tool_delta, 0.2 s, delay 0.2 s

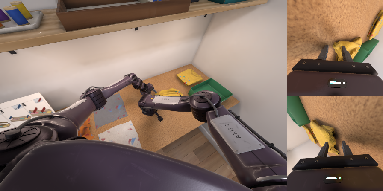R 136 664 394, 50 64 58, -61 74 -29, 44. L 90 681 512, 64 76 11, 69 -64 33, 44. Base. Camera 712, 0 81 59, 100 0 0

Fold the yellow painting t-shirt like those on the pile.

R502490514500500500500 L501513518500500500497 B500500500
